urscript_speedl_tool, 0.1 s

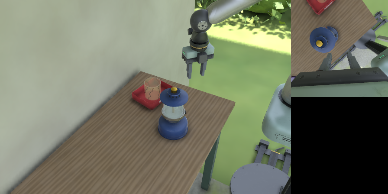R 173 620 860, -1 100 0, 96 1 29, 46. Base. Camera 940, -3 65 76, 100 5 0

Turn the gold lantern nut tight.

speedl(in_tool([-0.015, 0.035, -0.010, -0.03, 0.01, -0.21]), a=5)
rq_move(149)
set_base([0.000, 0.000, 0.00])
